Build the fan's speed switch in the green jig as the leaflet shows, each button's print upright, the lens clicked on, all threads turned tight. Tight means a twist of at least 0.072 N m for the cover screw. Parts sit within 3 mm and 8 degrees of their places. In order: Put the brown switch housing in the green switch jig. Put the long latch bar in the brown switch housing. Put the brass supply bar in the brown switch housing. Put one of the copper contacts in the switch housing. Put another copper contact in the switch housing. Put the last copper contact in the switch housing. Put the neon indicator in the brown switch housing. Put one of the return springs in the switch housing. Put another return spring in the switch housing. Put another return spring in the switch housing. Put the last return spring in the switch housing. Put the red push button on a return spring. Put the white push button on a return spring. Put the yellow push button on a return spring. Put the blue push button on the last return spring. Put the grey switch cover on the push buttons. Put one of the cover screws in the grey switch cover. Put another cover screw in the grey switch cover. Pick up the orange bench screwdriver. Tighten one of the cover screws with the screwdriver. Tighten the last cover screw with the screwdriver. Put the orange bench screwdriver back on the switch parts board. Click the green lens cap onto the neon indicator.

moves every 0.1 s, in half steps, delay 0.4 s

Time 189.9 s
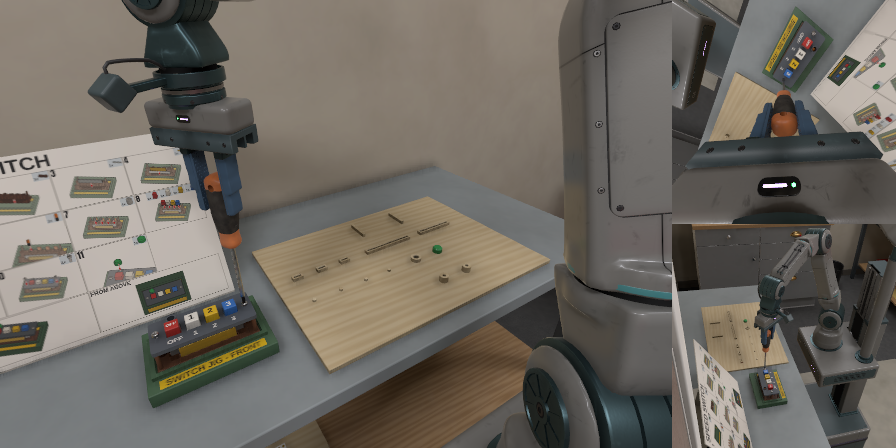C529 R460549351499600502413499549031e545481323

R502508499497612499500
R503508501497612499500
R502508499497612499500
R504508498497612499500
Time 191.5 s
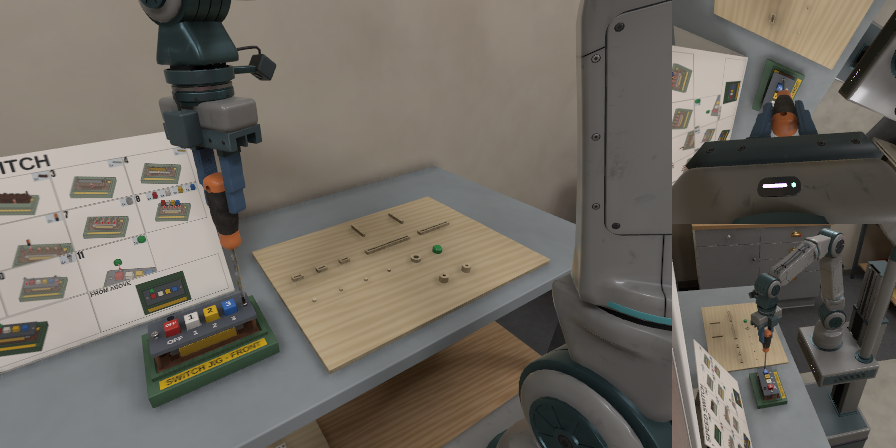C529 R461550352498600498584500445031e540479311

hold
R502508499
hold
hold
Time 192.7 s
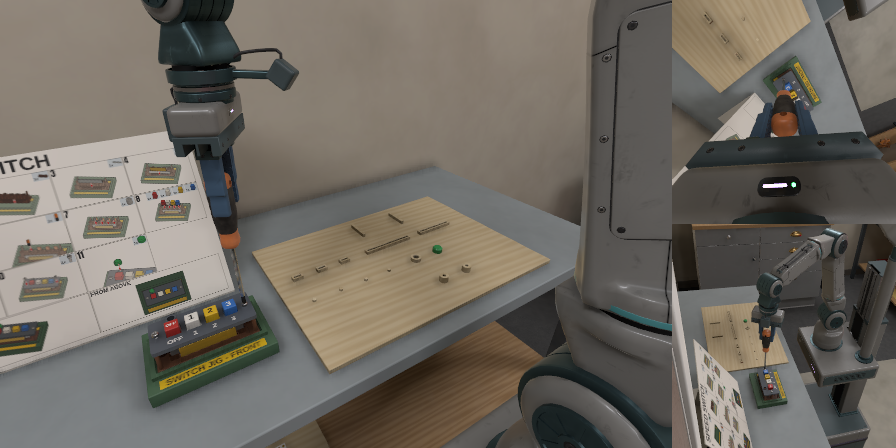C529 R461549352497600499501499400031e541479309

R501500502500390500500
R496500497500390500500
R496502497500390500500
R499500498501390502500
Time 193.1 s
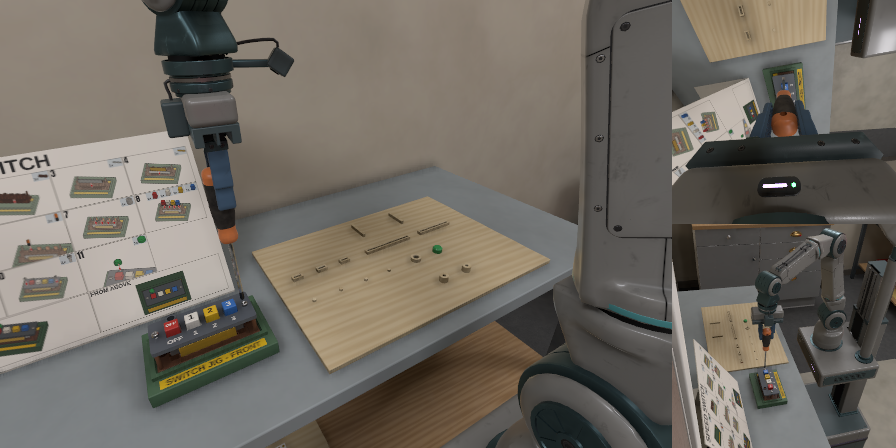C529 R461547352498600498542500409031e541479310

R498500496501390502500
R497500495500388500500
R498502496500388500500
R498502496500390500500e500506527
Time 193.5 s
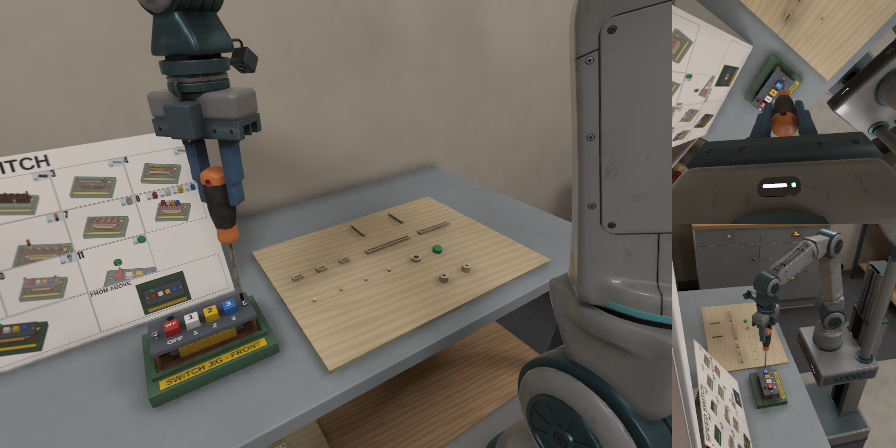C529 R460547352499600497598500479031e540480313

R499500494500390500500
R502500495501390502500
R502502495499390503500
R503500494500390500500
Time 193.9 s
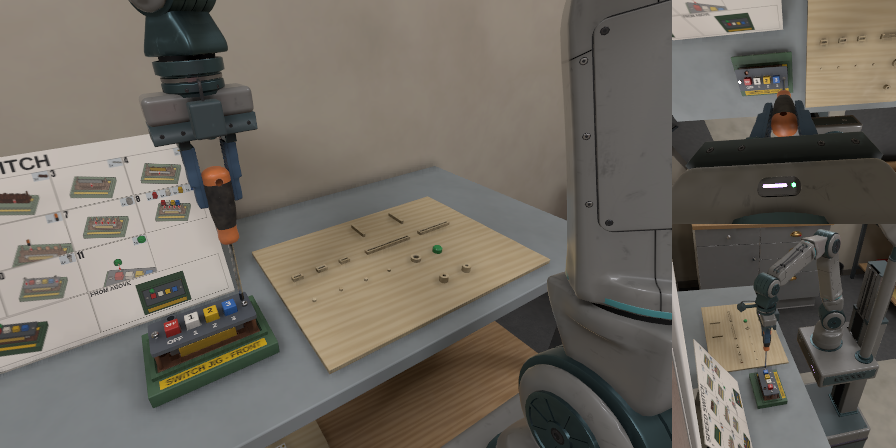C529 R460547352501600498587500550031e540480315

R502500495500388500500e505506527
R503502494500388500500
R504502495501390502500
R506500495501390502500
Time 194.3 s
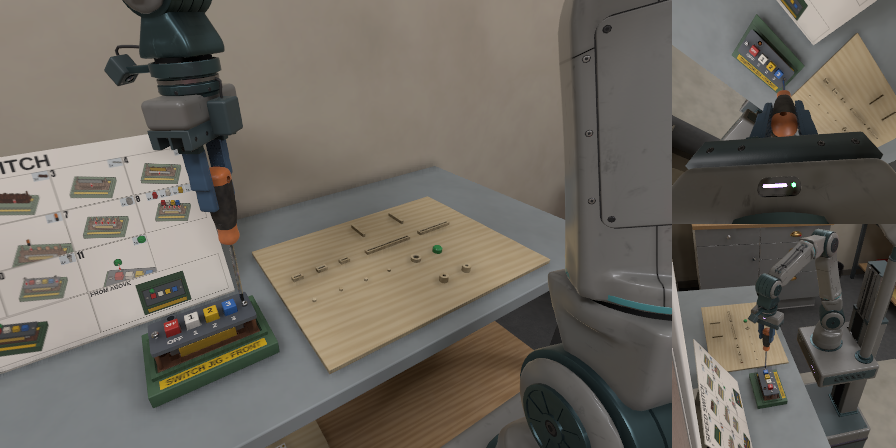C529 R459547351501600499512500599031e541480317

R506500495500390500500e513508534
R505500497500390500500e516512544
R506502499500390500500
R508502498501390502500
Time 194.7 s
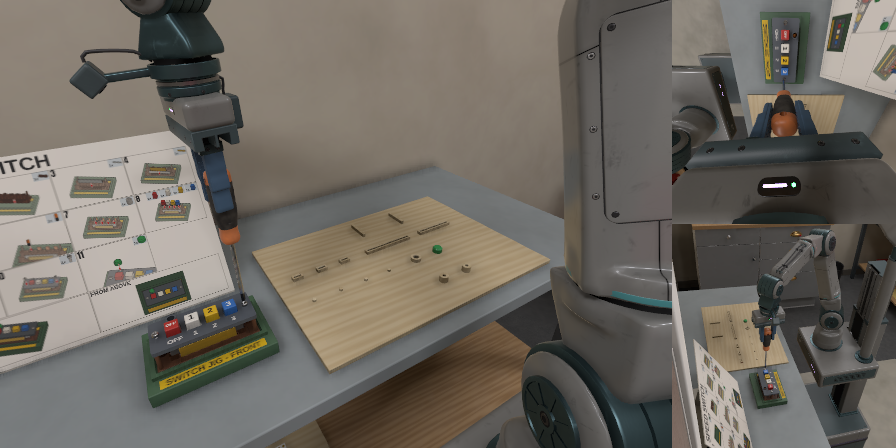C529 R460548351500600501435500576031e543481320

R506500499501388502500
R505500502500388500500
R503500501500390500500e513538586
R503502501500390500500
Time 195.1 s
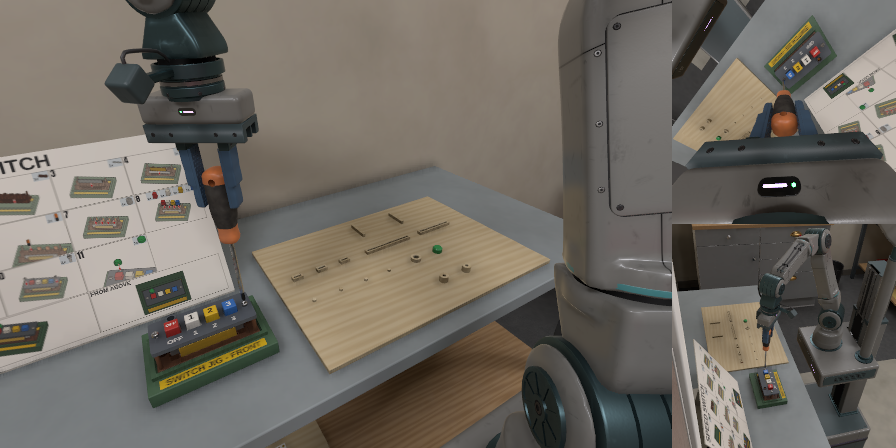C529 R460548350499600502400499504031e547482325

R503502501500390500500
R503502501500396500500
R502500499498432501500
R502500499498474501500
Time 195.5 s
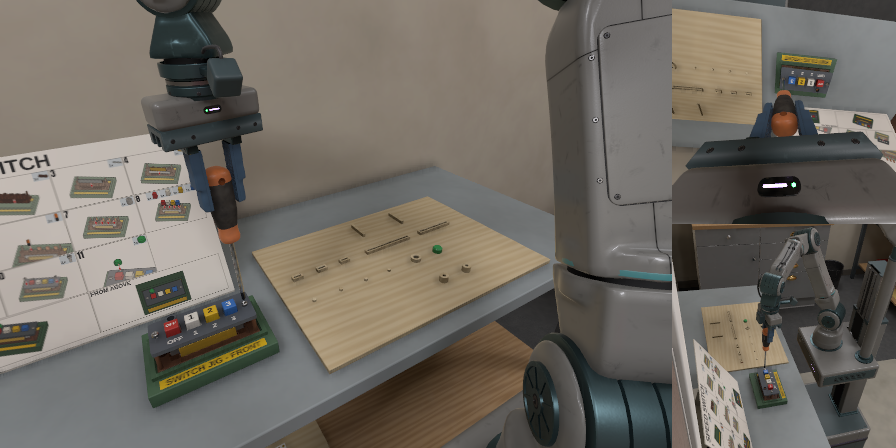C529 R461547351498600501430499429031e551487338

hold
hold
R504506498502500499500
R504510498e494514519
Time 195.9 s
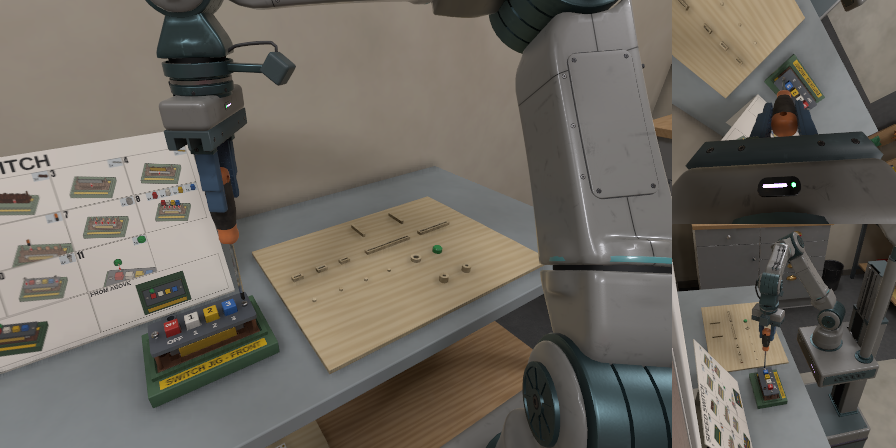C529 R461548352497600499492499400031e552495352

R501514497e494522528
R501516497500508500500e492524529
R501512497500546500500e494512514
R500510496500586500500e497486481
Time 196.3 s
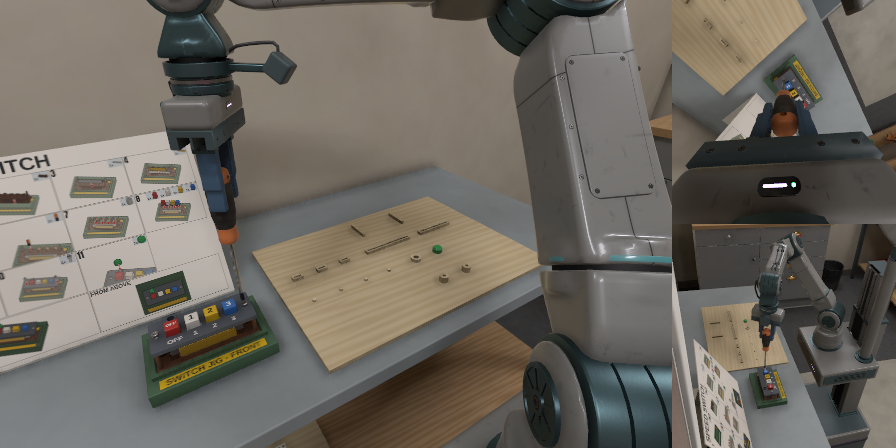C529 R461548352497600499495499400031e552496352

R500510496500608500500e499466454
R502510495500612500500e495458437
R500510496499612498500e487452423
R498510496499612498500
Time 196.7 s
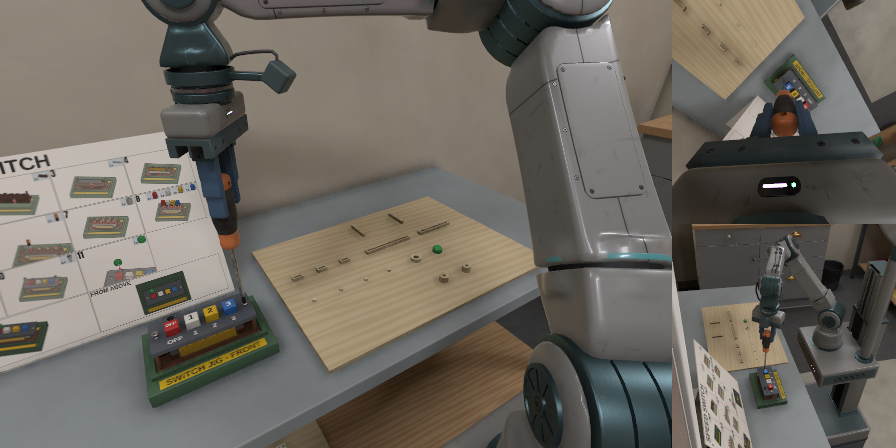C529 R461550351497600500481499402031e552499356

R498510496499612498500
R500510496499612498500
R499510498499612498500
R499510498499612498500
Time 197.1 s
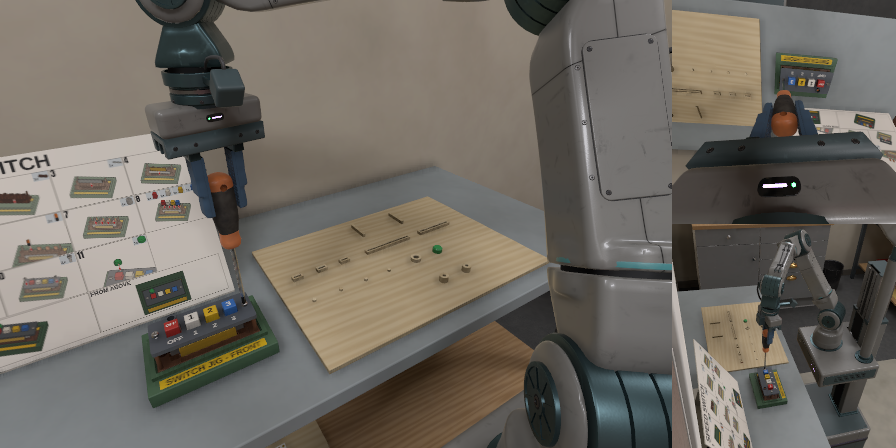C529 R461550351497600501416498446031e551489342

R499510498499612498500
R499510498499614498500
R500510500499614498500
R503510501498612501500e486502503
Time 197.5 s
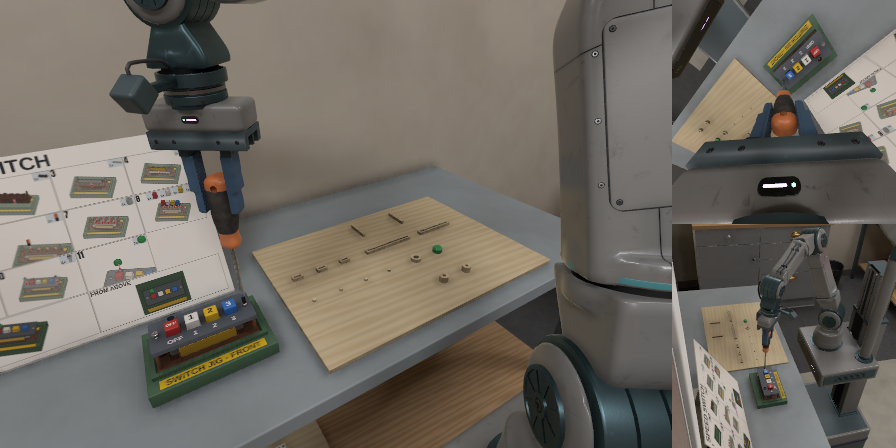C529 R460550351499600502403498525031e547483327

R503510501498612501500
R501510502497612499500
R501510502497614499500
R503510501498614501500
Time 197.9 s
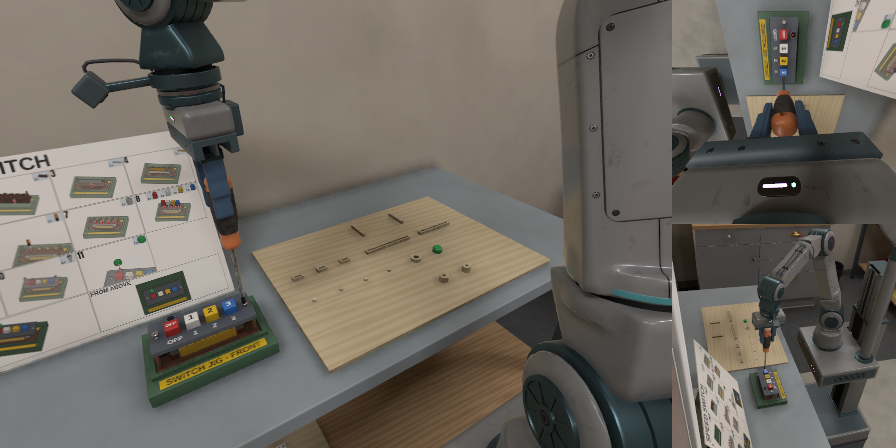C529 R459550351501600502453499588031e543481321

R504510500498614501500
R503510501498614501500
R503510501498616501500
R504510500498616501500
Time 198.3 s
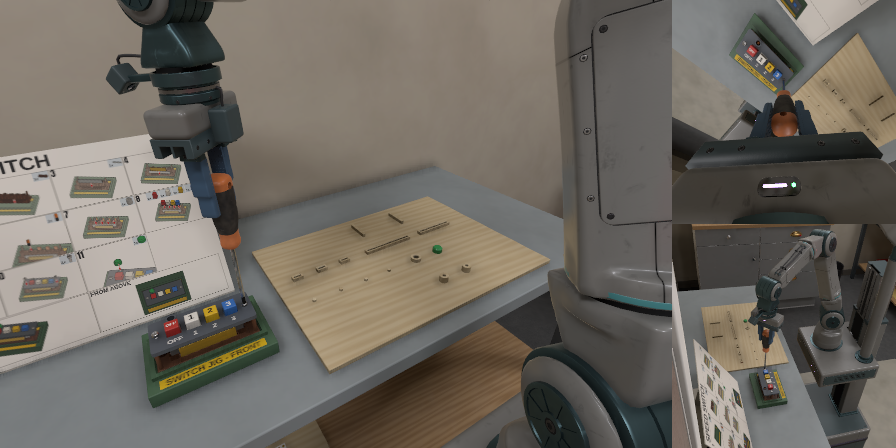C529 R459550352502600500532499595031e541480319

R504510498500616500500
R504510498500618500500
R506510499498618501500
R506510499498618501500
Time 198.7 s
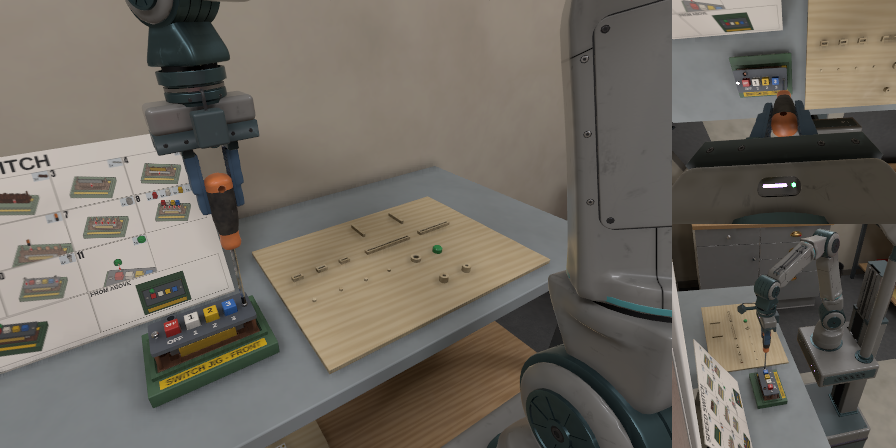C529 R460550352501600498591500541031e540480316

R505510497500620500500
R504510495500620500500
R504510495500620500500
R503510496500612500500
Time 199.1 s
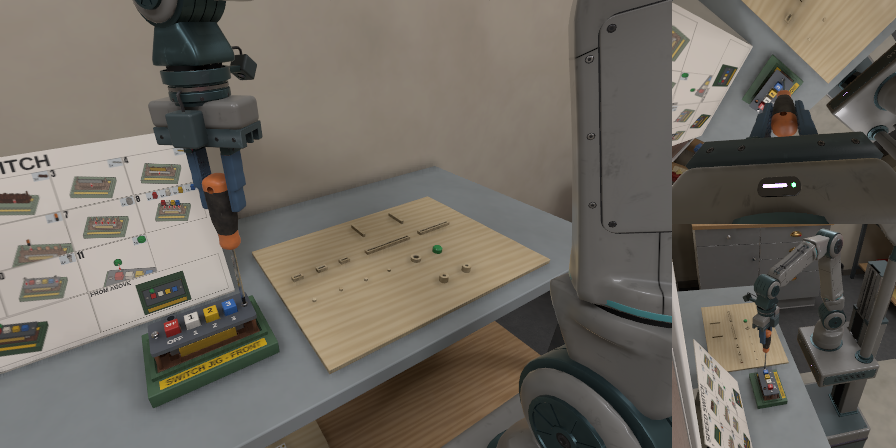C529 R461550352500600498596500472031e540479313

R502510499499576498500
hold
hold
R504510500500512500500
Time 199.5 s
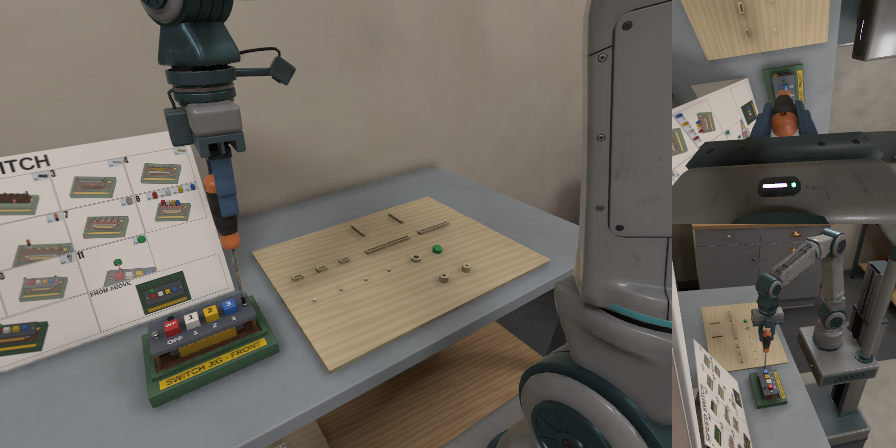C529 R461550352497600499536500407031e541479310

hold
R502508499500508500500
R502506499500496500500
R500500500500484500500
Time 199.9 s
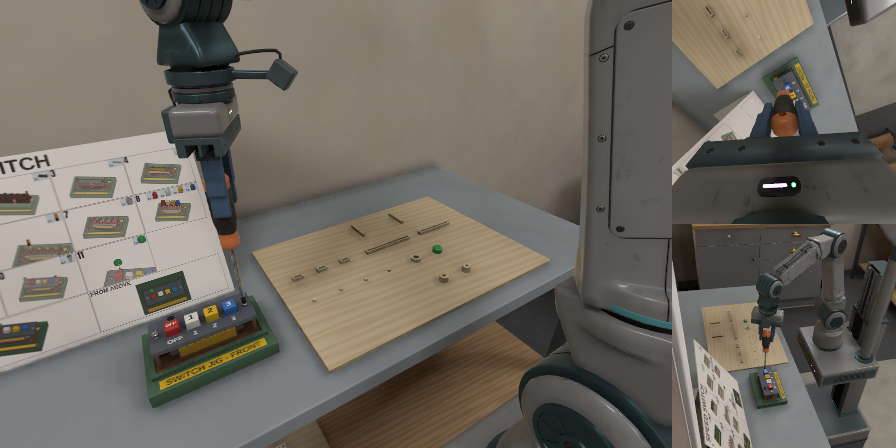C529 R461550352497600499507499400031e540479309

R500486500500484500500
R500472500502486499500
R497474495502460499500
R491484491503424501500e495504521
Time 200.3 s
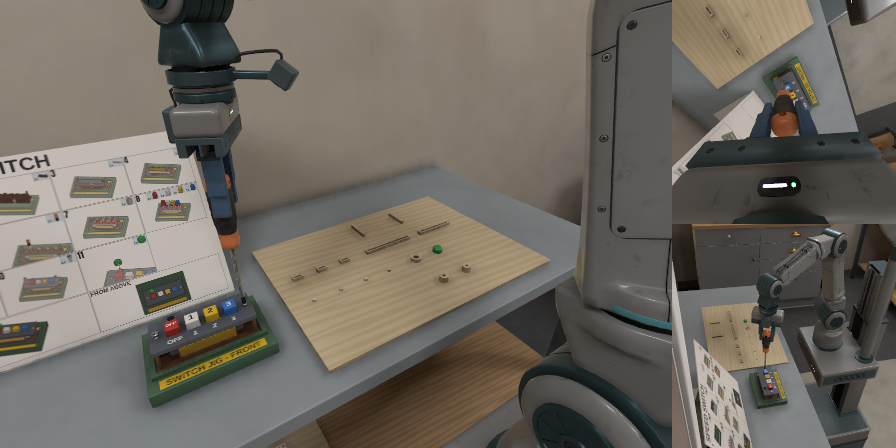C529 R461550352497600499508499400032e541479309

R484492490503406501500
R484496490501404502500
R482498487501404502500
R482500487503404501500
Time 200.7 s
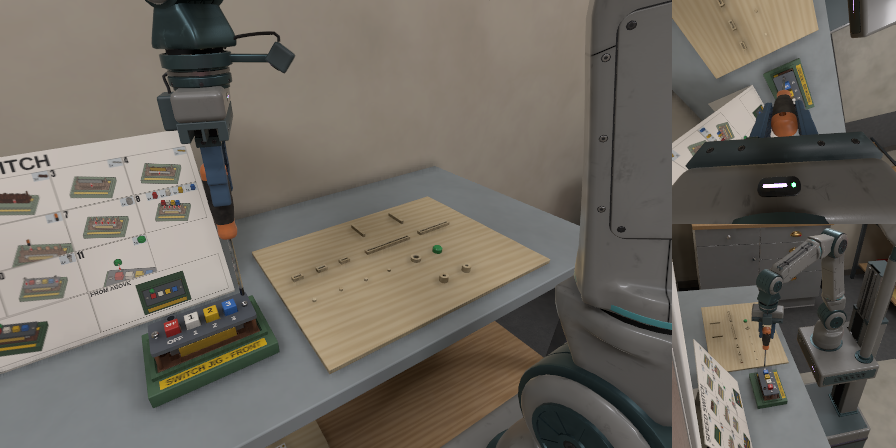C529 R461545351498600499527500404032e541479309

R482500487503404501500
R482500487502404499500
R483500489502404499500
R482500487503404501500
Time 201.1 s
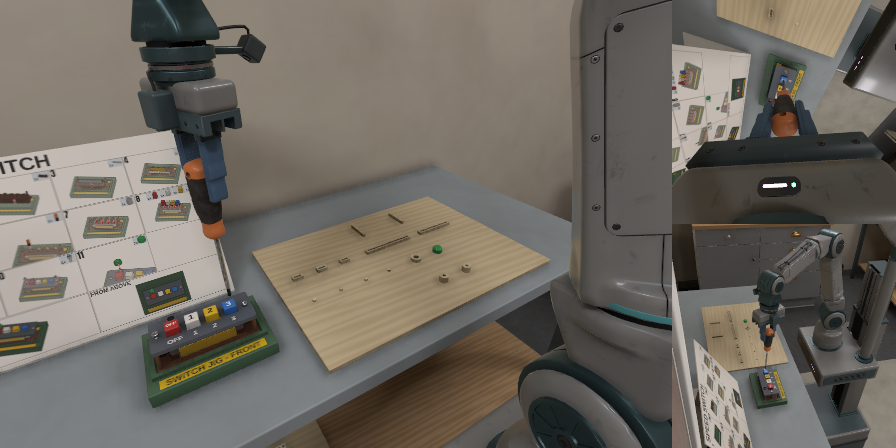C529 R457544350497600499583502445032e540479312

R482500487503404501500e489510535
R482500487503404501500
R481502490502404499500
R482502487502404499500
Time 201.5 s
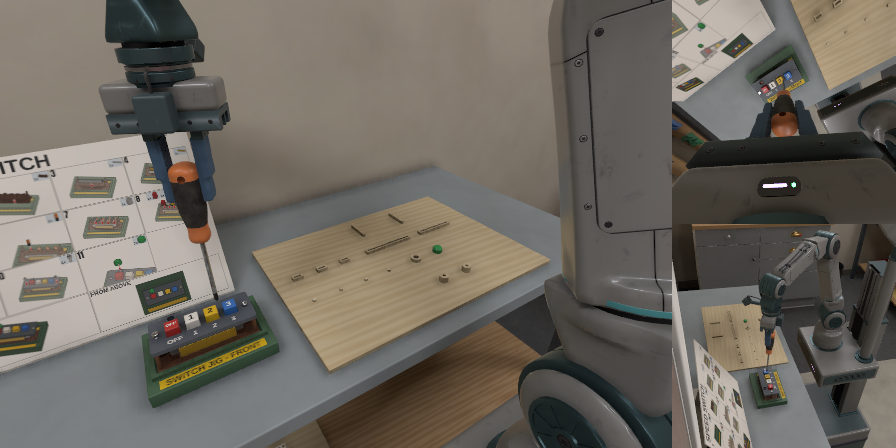C529 R453544347498600500599502514032e538480315

R482500487502404499500
R484500486503404501500
R484502486503404501500e486518543
R484500486502404499500
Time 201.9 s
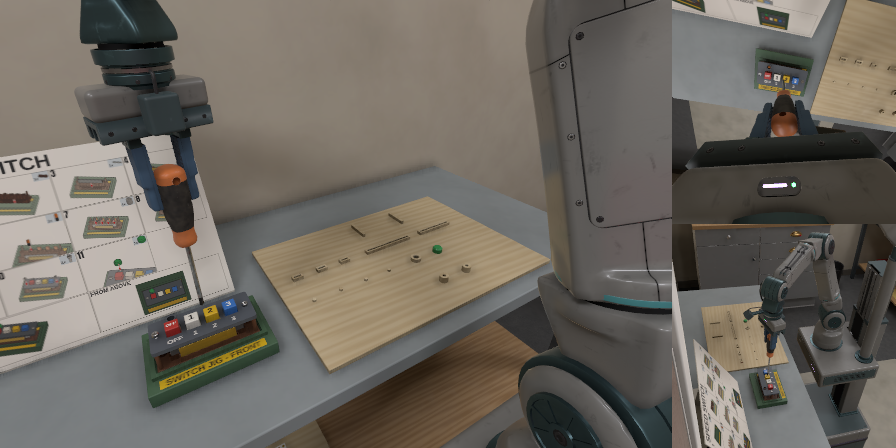C529 R448544345498600500565501576032e536482321

R483502489502404499500
R482502487502404499500
R484502486502404499500
R484502486502404499500e477530548
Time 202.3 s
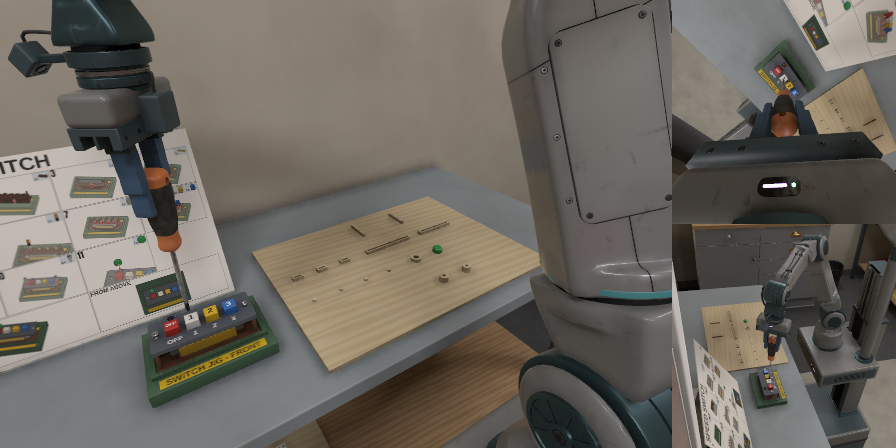C529 R444544342498600501499499600032e534484327

R484502486502404499500
R485504488502404499500
R485504488502404499500
R485506488502404499500
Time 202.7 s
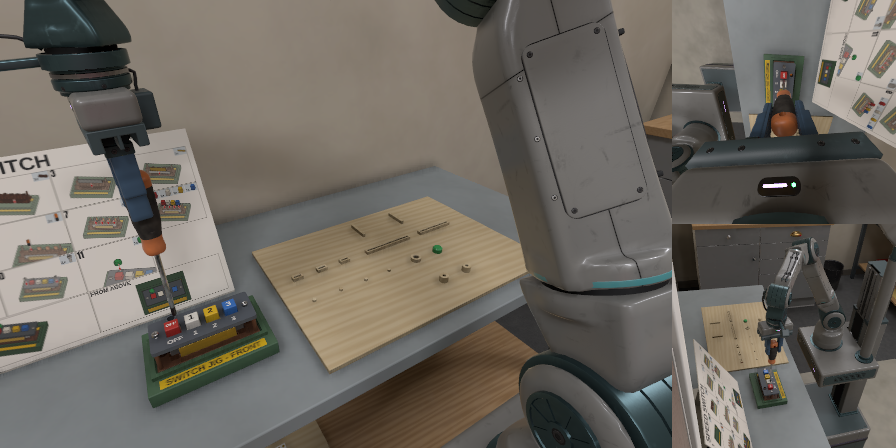C529 R440544340498600501433498574032e531488334

R486510491502404499500
R492514493502410499500e475536540
R497510495502444499500e483528529
R501504497502480499500
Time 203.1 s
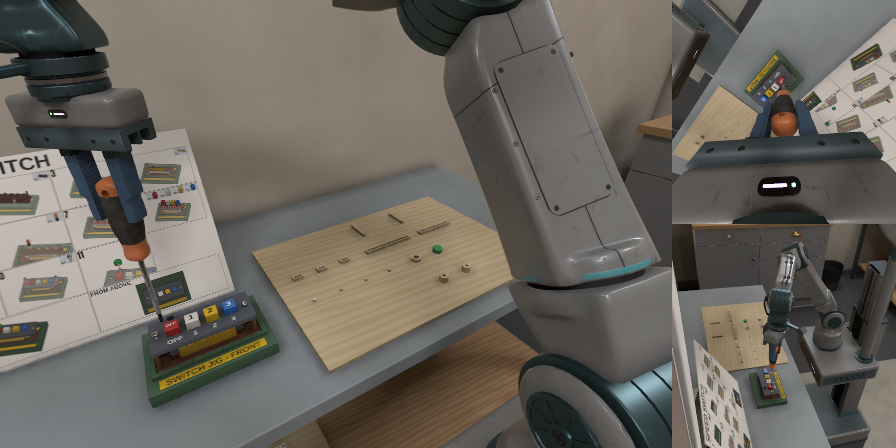C529 R437544337498600501401498511032e526494342

hold
R501500497500500500500
R502502499
R504508498499500503500
